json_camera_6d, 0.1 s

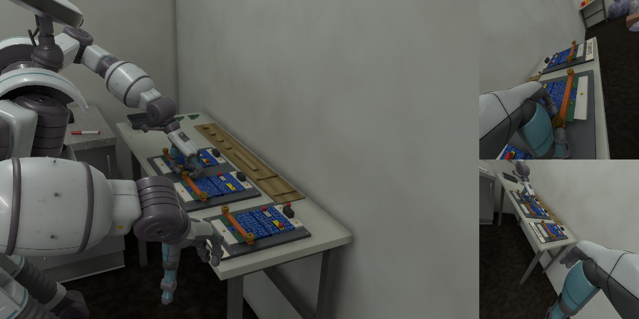R -102 234 982, -2 90 43, 51 -36 78, 119, tips 21 -14 152, 30 130 154, 6 130 155. L -195 58 1765, -3 91 42, -87 -23 43, 18, tips 26 -31 133, 25 -85 135, 9 -55 86. Base. Camera 824, 2 -91 -42
{"right": {"position": [-0.102, 0.234, 0.982], "rotation": [-0.860, -0.233, 0.453, 0.509, -0.358, 0.783], "gripper": 0.119, "thumb": [0.021, -0.014, 0.152], "index": [0.030, 0.130, 0.154], "middle": [0.006, 0.130, 0.155]}, "left": {"position": [-0.195, 0.058, 1.765], "rotation": [-0.489, 0.356, -0.796, -0.872, -0.227, 0.434], "gripper": 0.018, "thumb": [0.026, -0.031, 0.133], "index": [0.025, -0.085, 0.135], "middle": [0.009, -0.055, 0.086]}, "base": [0.000, 0.000, 0.000]}

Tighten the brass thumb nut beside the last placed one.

{"right": {"position": [-0.101, 0.234, 0.982], "rotation": [-0.860, -0.233, 0.453, 0.509, -0.358, 0.783], "gripper": 0.119, "thumb": [0.021, -0.014, 0.152], "index": [0.030, 0.130, 0.154], "middle": [0.006, 0.130, 0.155]}, "left": {"position": [-0.195, 0.047, 1.759], "rotation": [-0.489, 0.356, -0.796, -0.872, -0.227, 0.434], "gripper": 0.018, "thumb": [0.025, -0.032, 0.133], "index": [0.025, -0.085, 0.135], "middle": [0.008, -0.055, 0.092]}, "base": [0.000, 0.000, 0.000]}
